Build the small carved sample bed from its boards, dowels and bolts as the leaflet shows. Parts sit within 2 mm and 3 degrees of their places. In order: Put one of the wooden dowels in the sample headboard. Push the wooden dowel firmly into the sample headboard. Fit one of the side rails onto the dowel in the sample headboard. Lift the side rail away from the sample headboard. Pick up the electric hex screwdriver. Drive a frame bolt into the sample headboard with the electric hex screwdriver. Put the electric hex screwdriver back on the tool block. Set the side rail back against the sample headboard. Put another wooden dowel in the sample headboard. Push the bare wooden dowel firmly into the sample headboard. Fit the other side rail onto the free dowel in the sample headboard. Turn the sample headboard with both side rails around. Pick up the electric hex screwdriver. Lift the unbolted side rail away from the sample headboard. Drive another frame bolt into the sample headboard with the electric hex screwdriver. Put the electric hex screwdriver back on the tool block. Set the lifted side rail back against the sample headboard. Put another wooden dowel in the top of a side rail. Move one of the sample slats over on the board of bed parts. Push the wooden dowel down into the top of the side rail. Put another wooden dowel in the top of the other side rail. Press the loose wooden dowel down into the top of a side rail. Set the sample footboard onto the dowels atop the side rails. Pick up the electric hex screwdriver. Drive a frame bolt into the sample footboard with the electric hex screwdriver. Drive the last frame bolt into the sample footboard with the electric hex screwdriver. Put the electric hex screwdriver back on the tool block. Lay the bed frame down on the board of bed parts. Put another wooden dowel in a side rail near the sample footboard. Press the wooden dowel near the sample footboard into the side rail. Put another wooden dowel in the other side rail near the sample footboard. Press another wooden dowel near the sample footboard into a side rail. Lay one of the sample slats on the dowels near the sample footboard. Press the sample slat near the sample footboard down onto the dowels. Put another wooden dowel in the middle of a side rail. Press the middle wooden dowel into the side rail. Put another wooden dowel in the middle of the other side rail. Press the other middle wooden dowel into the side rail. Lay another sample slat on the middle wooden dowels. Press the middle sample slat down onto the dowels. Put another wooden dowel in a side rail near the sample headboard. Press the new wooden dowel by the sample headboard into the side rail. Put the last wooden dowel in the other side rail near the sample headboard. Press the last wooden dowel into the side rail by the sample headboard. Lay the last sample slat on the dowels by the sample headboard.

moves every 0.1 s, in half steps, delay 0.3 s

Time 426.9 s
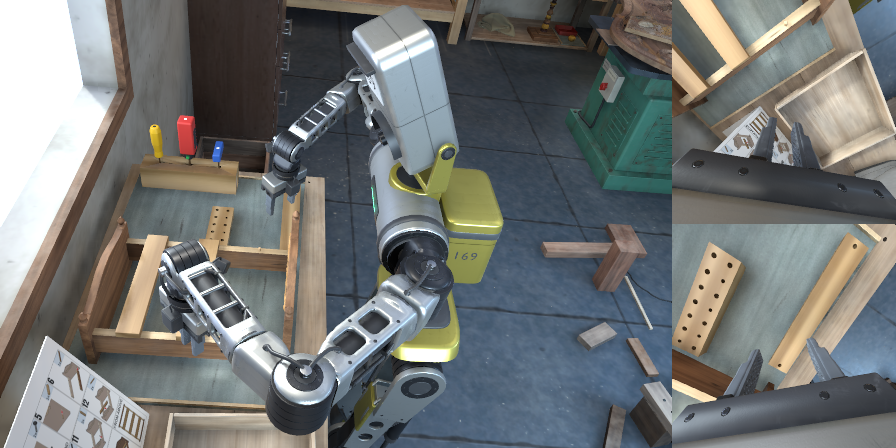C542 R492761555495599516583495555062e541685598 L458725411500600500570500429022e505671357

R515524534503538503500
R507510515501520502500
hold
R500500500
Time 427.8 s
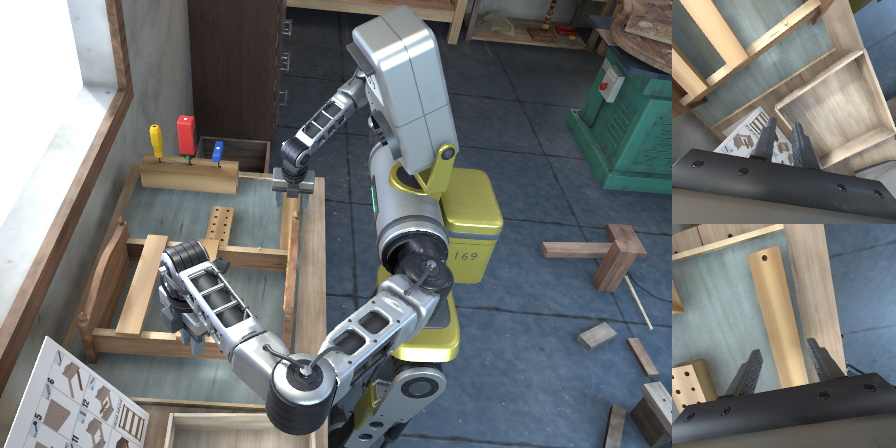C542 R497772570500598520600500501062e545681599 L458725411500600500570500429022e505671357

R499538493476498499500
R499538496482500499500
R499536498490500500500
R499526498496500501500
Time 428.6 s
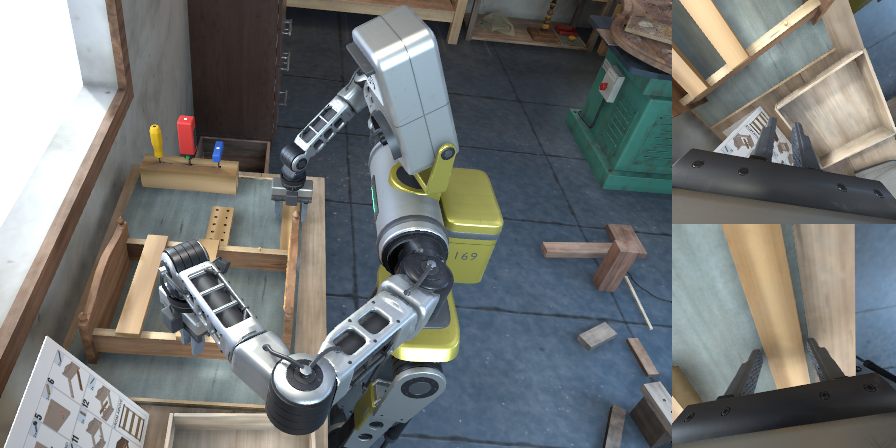C542 R497784568500600501600500501062e544684598 L458725411500600500570500429022e505671357

hold
R500500500500500500460
R500500500500500500460
R500500500500500500460
R500500500500500500490
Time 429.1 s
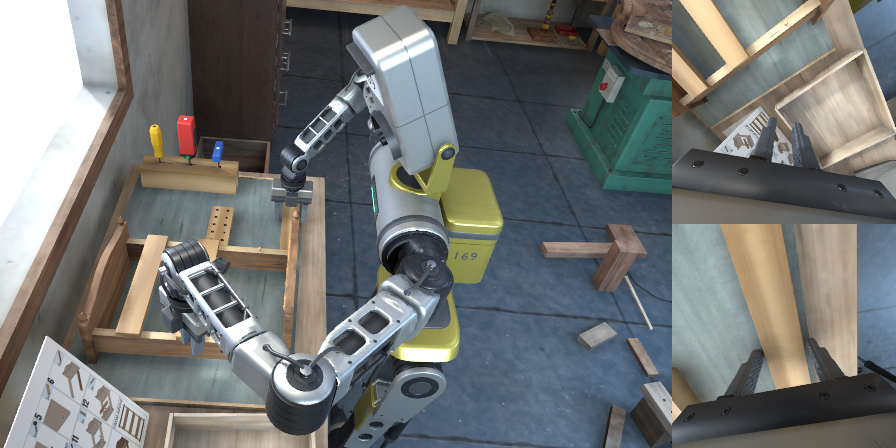C542 R497784568500600501600500501049e544684598 L458725411500600500570500429022e505671357

R500500500500500500490
R500500500500500500490
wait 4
R500482500 L494504518507494497540
R499460498497500500500 L484508541518486491540
R490438490494500499500 L473512568530478486527
R477424478490500500500 L466510592541470480500
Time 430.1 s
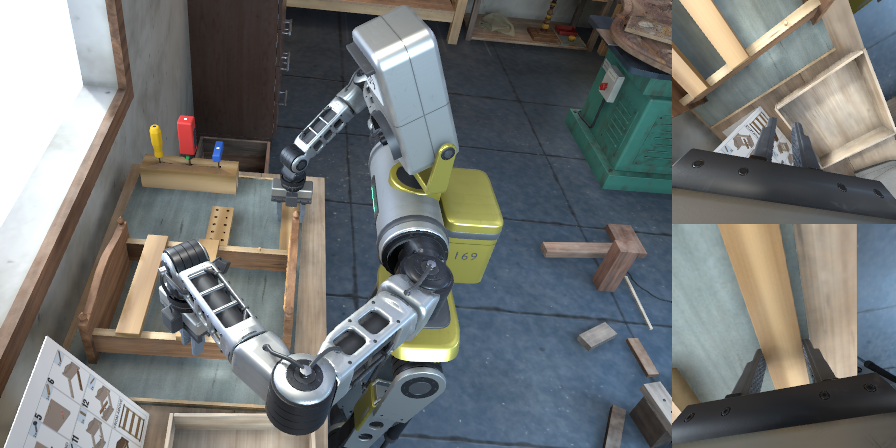C542 R497783568500600501600500501050e545683598 L457725413501600502572501430039e504672357

R455422459483502498500 L466496604551464480500
R435430444476502496500 L471476608557464482500e484526518
R421438430473502496500 L480450603562466484500e495522507
R415442422471502495500e439546488 L491430594564466487500e507526492
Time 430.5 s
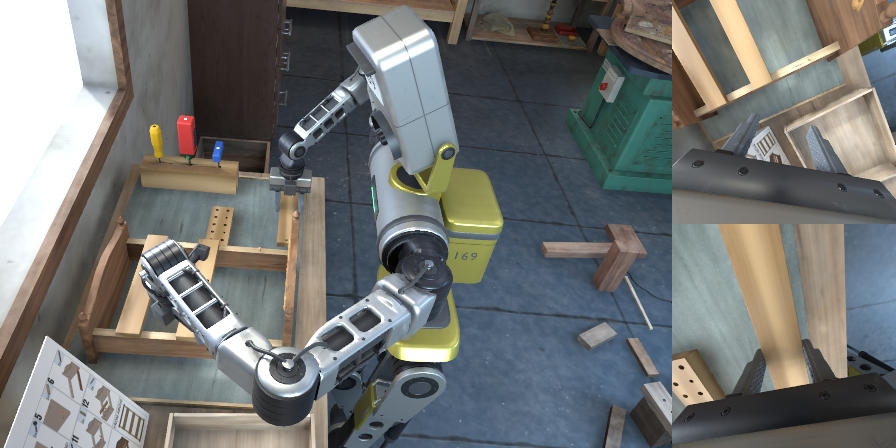C542 R492768563501600493600499500050e546679599 L450726431510594533585508449066e497678364

R412444419469504497500 L505434580565468489500e521538481
R415442420468504498500 L520452563566474486500e535548470
R431440414465502498500 L540484537566480483500
R449436408460498498500 L558514515566484480500
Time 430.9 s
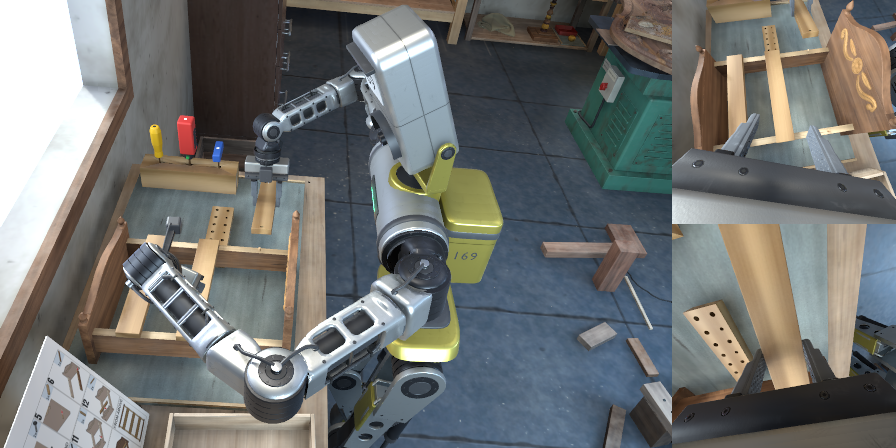C542 R476756549504596473600496499050e534688596 L448715451507571570595515475066e498684363

R477430398456496499500 L567532497563488480500
R500426392453494502500 L567542490555490482500
R512424390450494502500 L552534491541494487500
R518422388447494501500 L535524492528496490500e547552501
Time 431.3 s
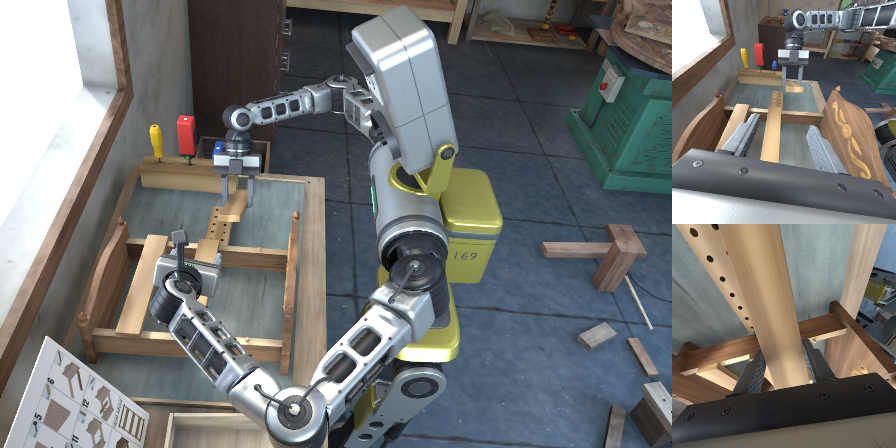C542 R462740526506582443600493502050e522695591 L459715457501523597600507497066e512701356

R516422389447496501500 L517512496e525530503
R512422388447500501500 L507504499504500499500e507510502
R510420387447504501500 Le500502503
R506422390447506501500
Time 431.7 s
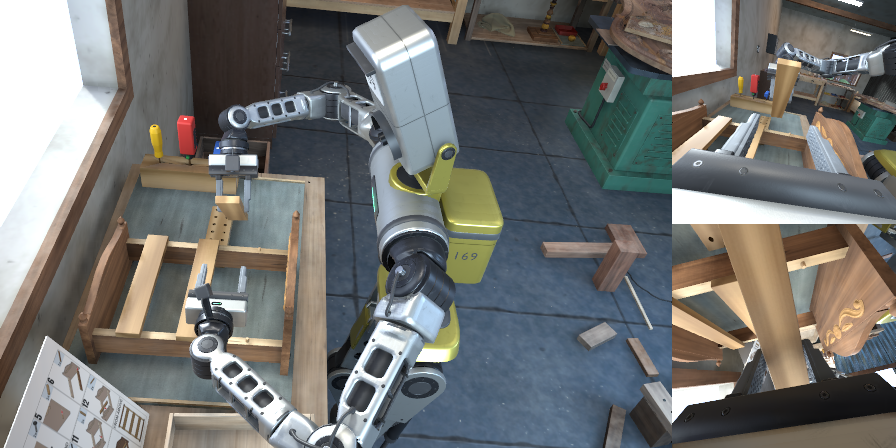C542 R465725504508558419600496507050e520699588 L467721456498501600600499502066e523712354

R505426398450508502500 L500500500
R504436409456508499500
R503452433466504499500
R502468458477502500500
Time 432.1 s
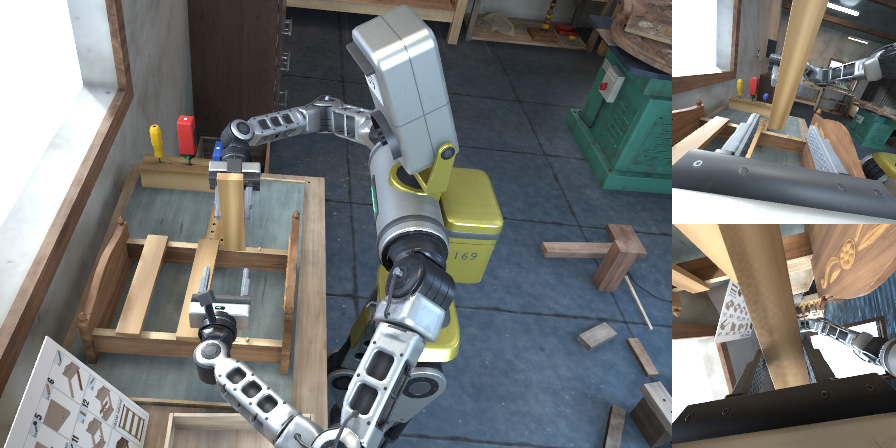C542 R467706477505518402600500505050e515709581 L467721456498500600600500502066e523712355

R499484480
R499496496497502500500
hold
hold
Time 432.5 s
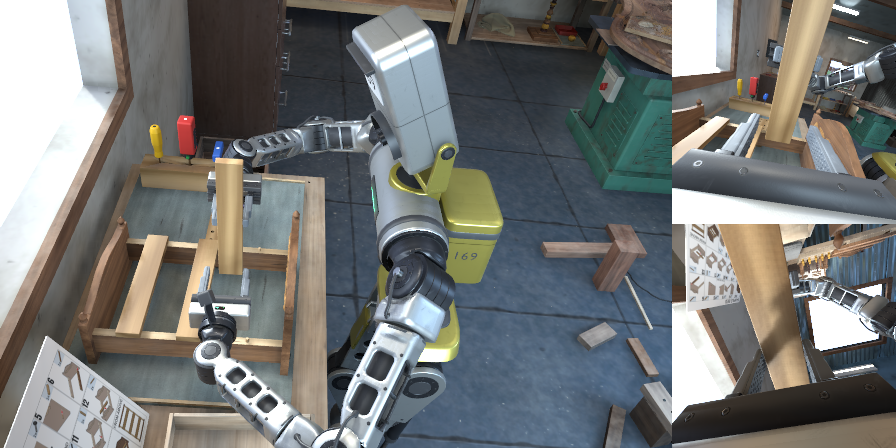C542 R468698466503500400600500503050e512716574 L467721456498500600600500502066e523712355

L501500514498502501500
L501500530497502500500e491520518
L501498543497502500500e488532527
L500498548497500500500e483526529
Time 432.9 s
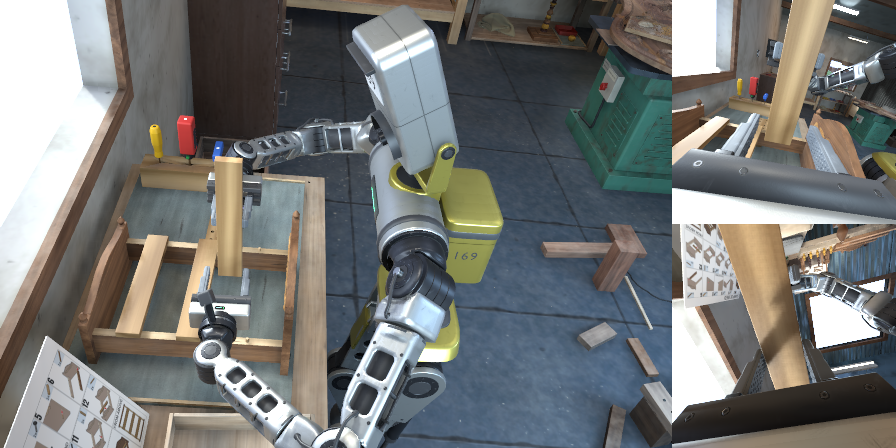C542 R468698466502499400600500502050e512716574 L467721457499501600600500501066e523713355

L500500548e479516525
L500500541
L498500530
L499500518
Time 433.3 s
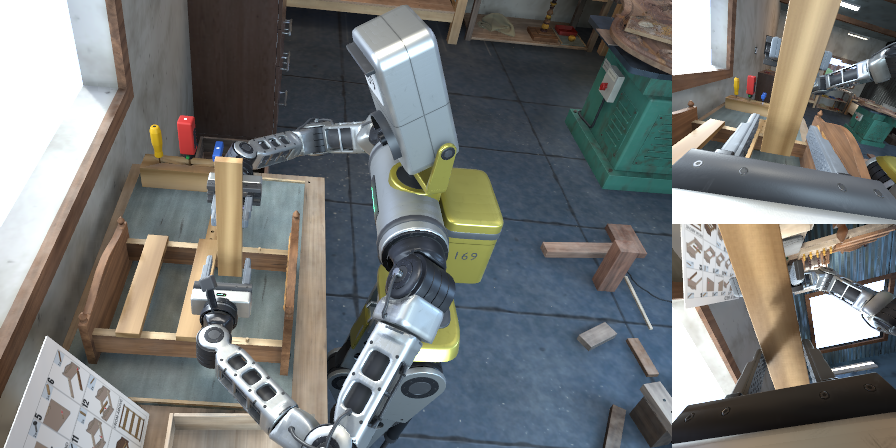C542 R467698466502500400600500502050e512716574 L467721467499503600600499501066e519718361

hold
L501500502
hold
hold
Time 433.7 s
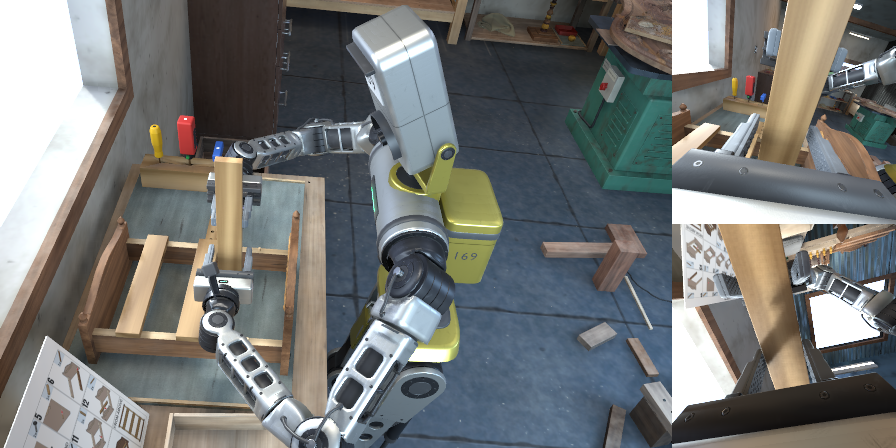C542 R467698466502500400600500502050e512716574 L467721472499503600600499501066e517719364

L500502500498500501460
L500502500498500501460
L500500500500500500460
L500500500500500500490
L500500500500500500490
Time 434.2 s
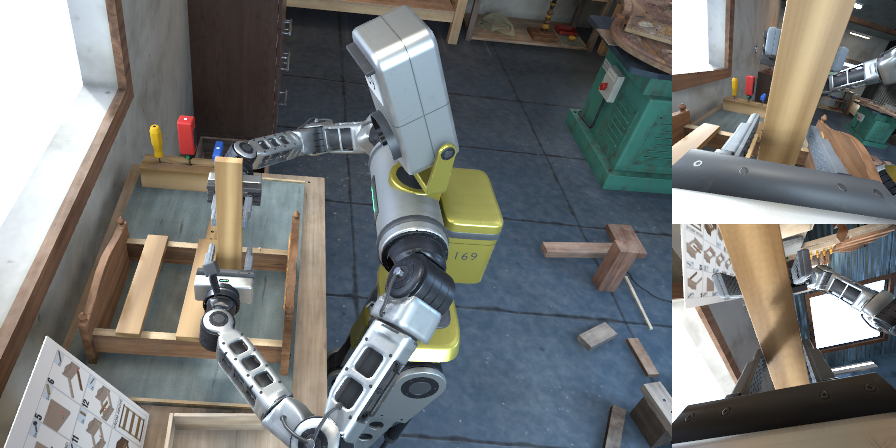C542 R468698466502500400600500502050e512716574 L467721472499503600600500501049e517719363

L500500500500500500490
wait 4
R502500499500500500519
hold
hold
R500500500 L500498500
R499500508
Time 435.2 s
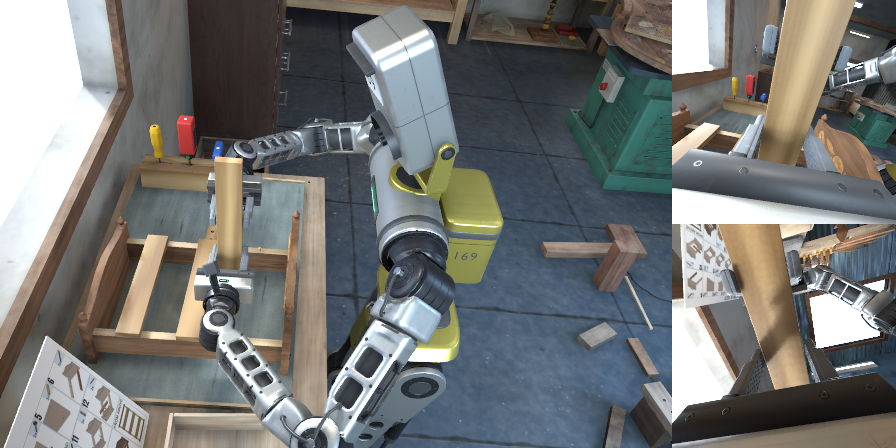C542 R468698466502500400600500502069e512716574 L467721472499503600600500501049e517719364

R499500521
R500500538
R500500554
R500500554
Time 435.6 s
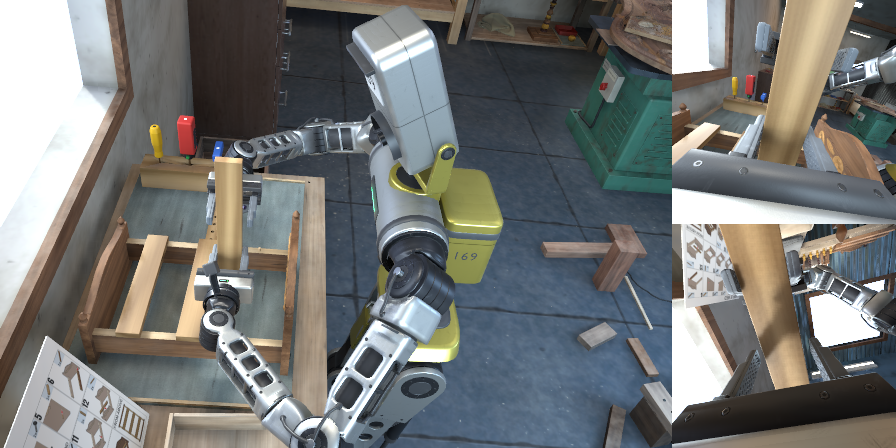C542 R467698469502500400600500502069e513716575 L467721472499503600600500501049e517719363

R499502544
R500502526
R500500510
hold
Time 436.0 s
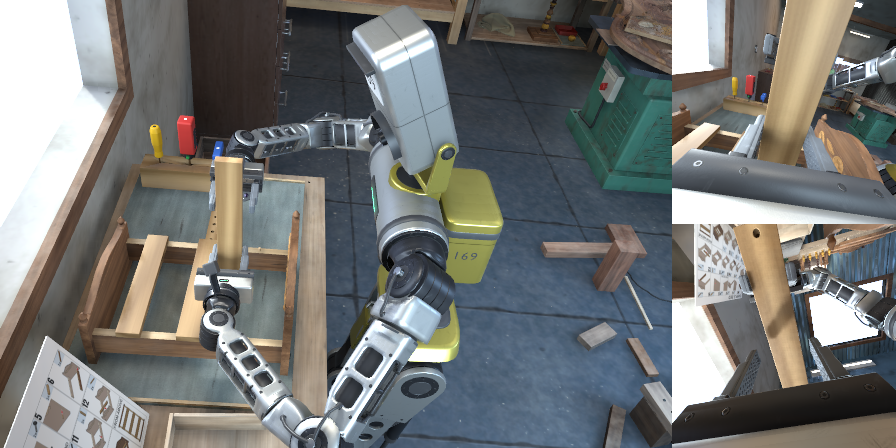C542 R467698480501500400600500501069e519714581 L467721472499503600600500501049e517719363

hold
R500500500500500500460 L503510485493502501500
R500500500500500500460 L505524465480504501500
R500500500500500500460 L510542438466506502500
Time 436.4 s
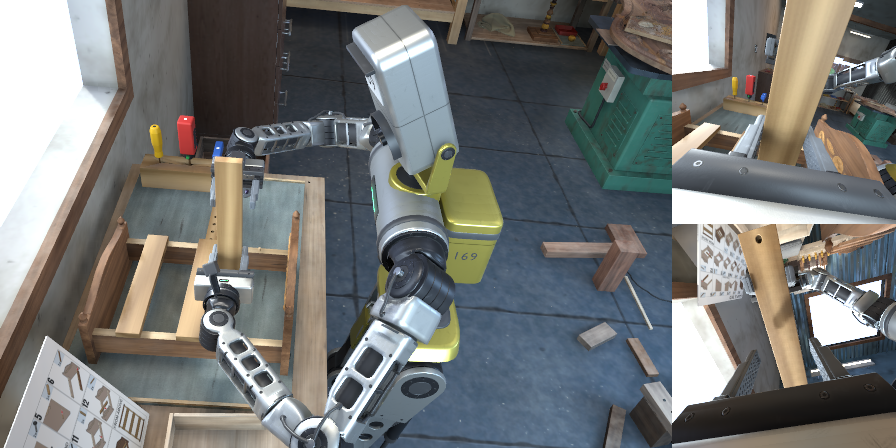C542 R467698481502500400600500502069e520714581 L467721471499504600600500501049e517719363

R500500500500500500489 L513556418454506503500e514432450
L515560398444506504500
R500500500501500502500 L514558383437504502500
R503508503508500501500 L514552383434500501500
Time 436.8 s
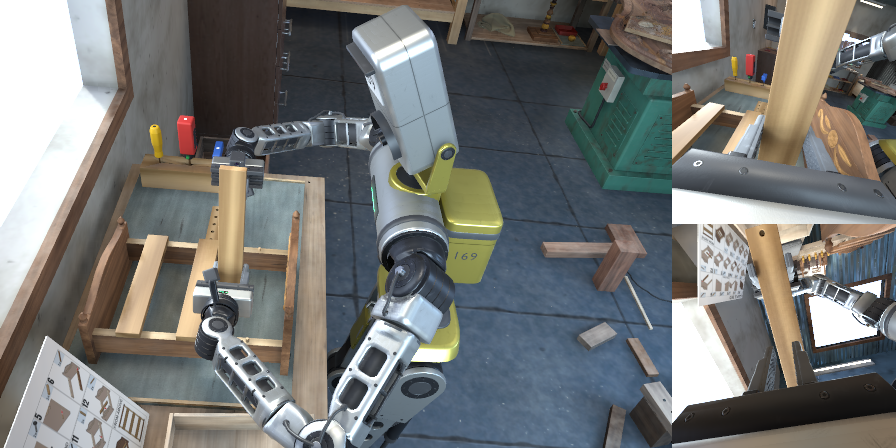C542 R467698481502500400600500502022e520714581 L470731456503533594600502496049e519709355

R506520511520500499500 L513544395433498503500
R511536520536500500500 L516540436436500503500
R513546528548500500500 L516536487437498502500
R514556537557500501500 L514534543439498500500
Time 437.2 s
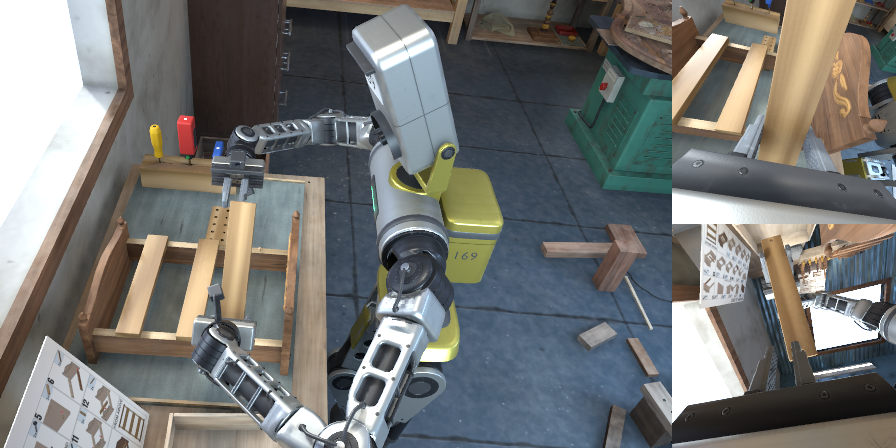C542 R468700482502507400600500502022e520711583 L473742434502571570600501496049e524695347

R517562543562500501500 L514530581442498501500e371516595
R516562546565500501500 L512526595447496501500
R516560546565500501500 L512520588453496502500
R518558547564502500500 L510514567466498499500
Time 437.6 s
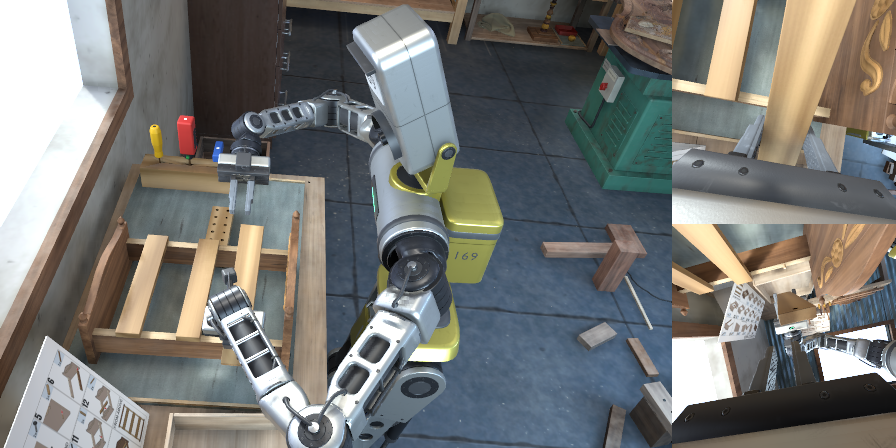C542 R471712489502547412600500502022e520699588 L476750440501596529600500497049e506696359

R516558549564502500500 L507508543479498499500
R516556549567500500500 L505504522
R518554547564500500500 L503500507500500500500
R516548546560500501500e460494476
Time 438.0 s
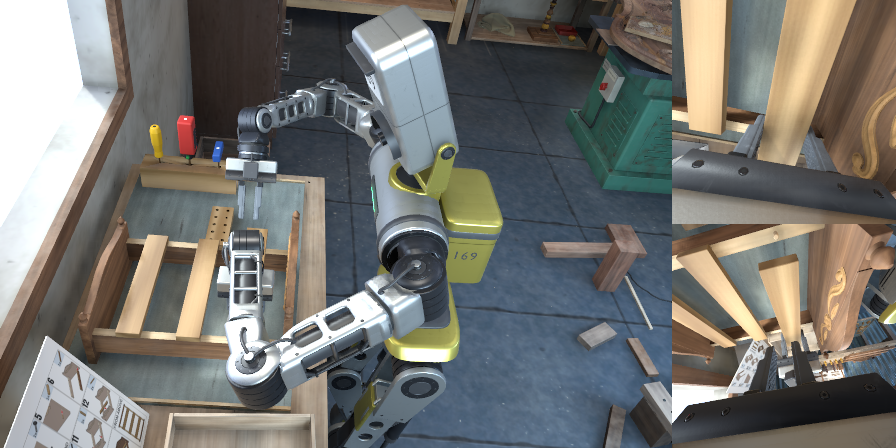C542 R475727501500587450600500501022e516694588 L478753456500600499600500500049e488697383

R514540543554500500500
R509528534541500500500
R506518521526500500500
R505508509513500500500
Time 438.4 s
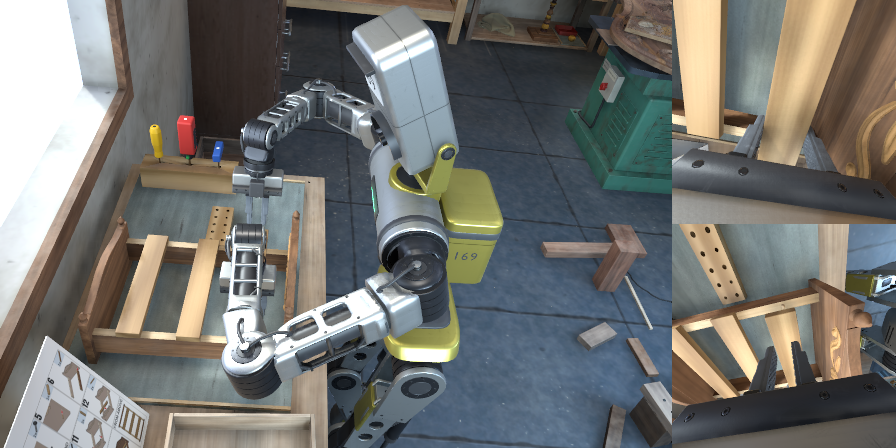C542 R478737511500600492600500500022e507693582 L478753456500600499600500500049e487697385

L500500500
hold
R500500500
R500504500 L500500500
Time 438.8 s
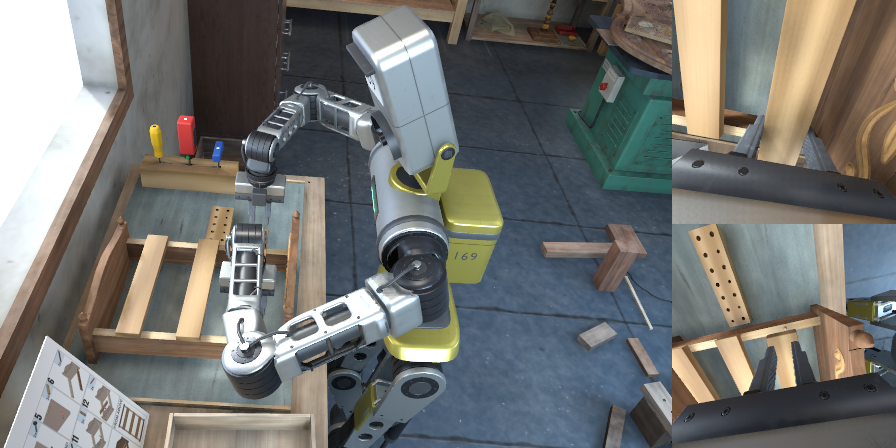C542 R479739513500600500600500500022e504693580 L478753456500600500600500500049e487697384

R500518500 L501510502
R502534499 L503522500500500500500
R502548499 L506530501
R502558499 L506532501500502500500
R502554499 L503526500
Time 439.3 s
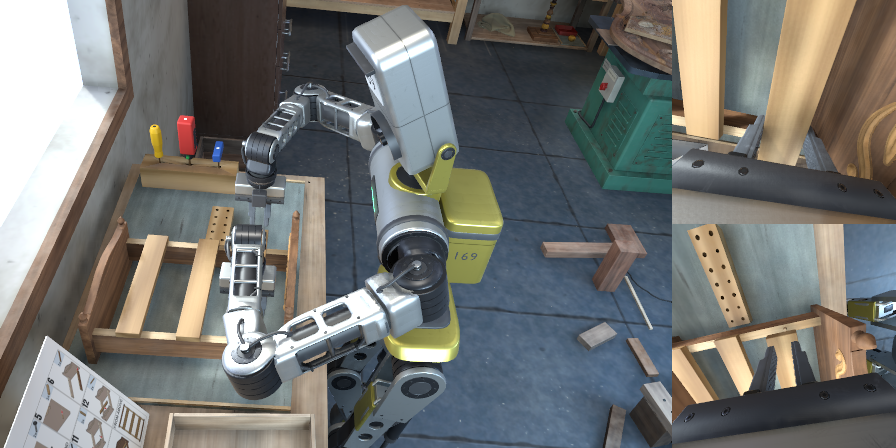C542 R479741513500600500600500500022e505695580 L478755456500600499600500500049e488699385

R500542500 L503518500500500500500
R500530500 L500512500
R502522499 L500508500
R499514498 L500506500
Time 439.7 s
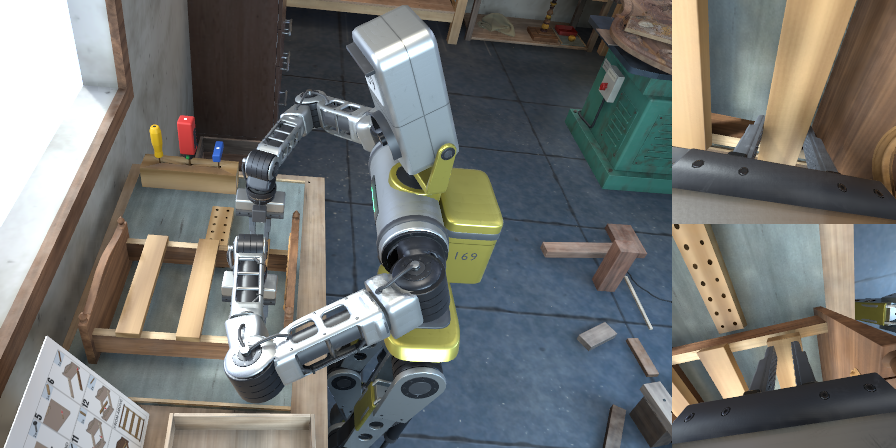C542 R479754513500600500600500500022e507700580 L479762456500600498600500499049e488702385

R499508498
R500506500
hold
hold
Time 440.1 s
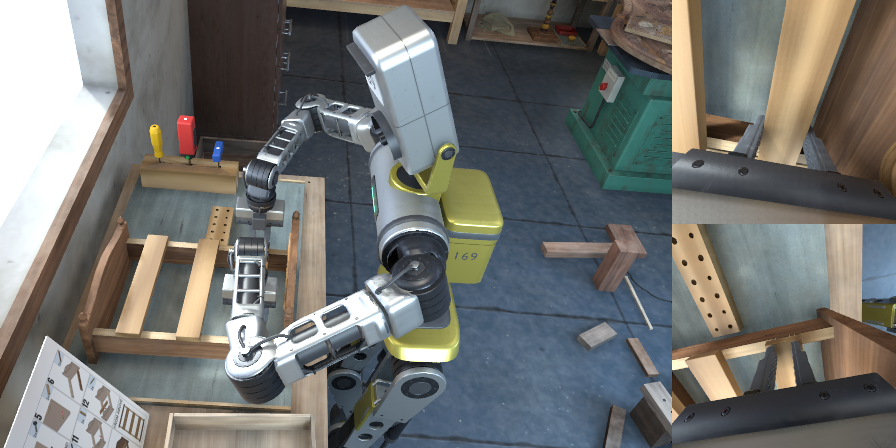C542 R479757513500600500600500500022e507701579 L479763456500600498600500499049e488702386

L500502500503500500514
hold
hold
hold
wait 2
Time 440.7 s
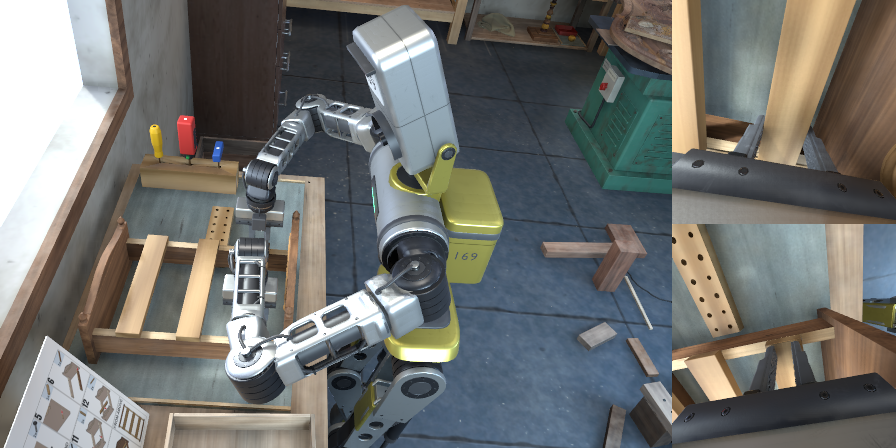C542 R479757513500600500600500500022e507701579 L479763456500600498600500500061e488702385

L500498500
L499484496
L497466487
L499456470
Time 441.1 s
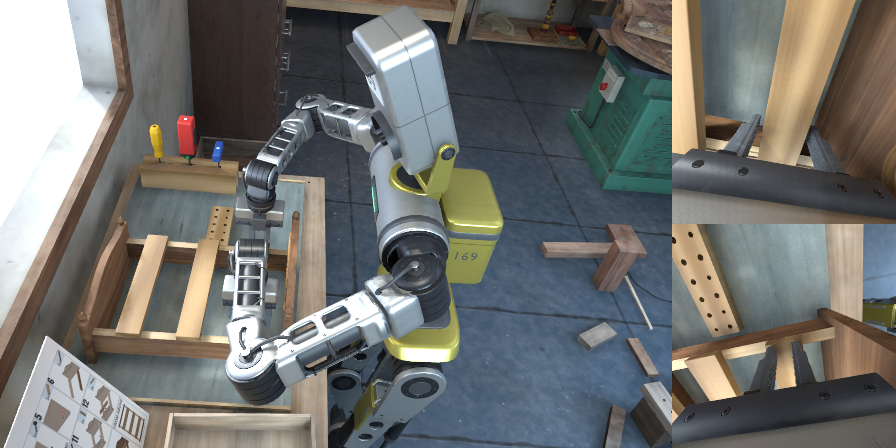C542 R479757513500600500600500500022e507701579 L479763456500600499600500500063e489702385

L499456454
L500470452502500499500
L499484457
L498496476
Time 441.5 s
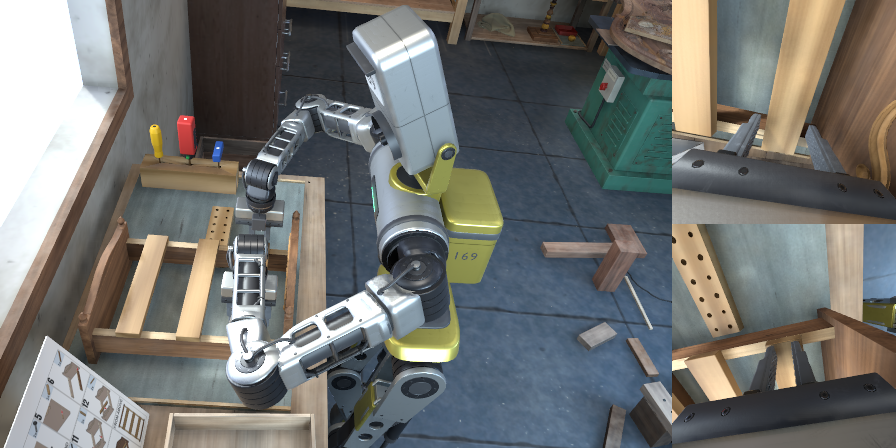C542 R479757513500600500600500500022e507701579 L479754448500600499600500500063e490698379

L499500493500500500500
hold
hold
L501500502500500500460
